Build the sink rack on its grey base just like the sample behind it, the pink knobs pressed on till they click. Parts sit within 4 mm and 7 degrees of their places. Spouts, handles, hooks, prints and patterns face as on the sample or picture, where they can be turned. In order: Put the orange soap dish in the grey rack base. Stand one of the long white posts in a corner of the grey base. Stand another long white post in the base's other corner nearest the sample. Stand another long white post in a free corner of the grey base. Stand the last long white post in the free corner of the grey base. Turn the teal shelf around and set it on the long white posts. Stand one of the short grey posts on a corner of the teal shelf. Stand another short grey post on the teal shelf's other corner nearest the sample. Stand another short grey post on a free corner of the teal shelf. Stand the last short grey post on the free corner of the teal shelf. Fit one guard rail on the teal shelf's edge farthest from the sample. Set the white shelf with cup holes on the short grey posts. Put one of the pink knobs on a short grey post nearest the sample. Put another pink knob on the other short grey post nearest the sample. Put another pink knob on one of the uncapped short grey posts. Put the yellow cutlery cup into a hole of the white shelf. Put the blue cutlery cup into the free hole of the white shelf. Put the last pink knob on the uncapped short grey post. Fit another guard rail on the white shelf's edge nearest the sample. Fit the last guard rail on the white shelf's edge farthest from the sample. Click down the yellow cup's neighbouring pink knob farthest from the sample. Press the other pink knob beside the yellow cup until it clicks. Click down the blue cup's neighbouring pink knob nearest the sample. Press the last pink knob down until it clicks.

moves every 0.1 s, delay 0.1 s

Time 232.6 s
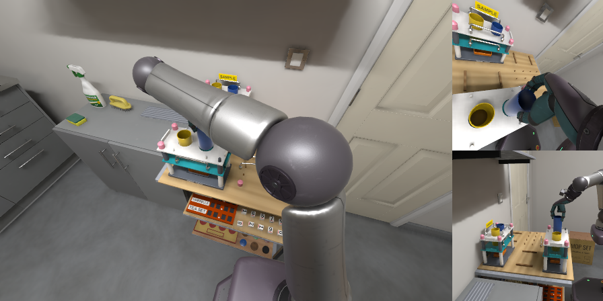C548 R481596366499600504584499555049t515514625i524579626m506577625r490541564l479540558e520539282

R501508499
R501508499
R501506499
hold
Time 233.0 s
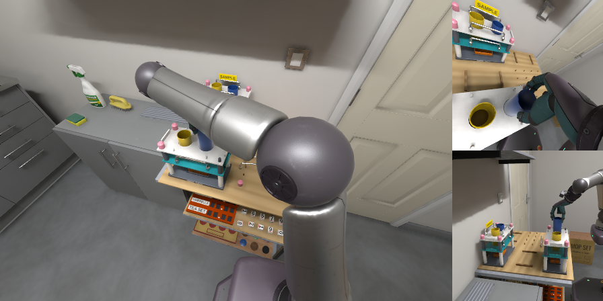C548 R481598366499600504584499555049t515514625i524579626m506577625r490541564l479540558e521538282

hold
hold
hold
R501506498502501500500
R501513497503501500500
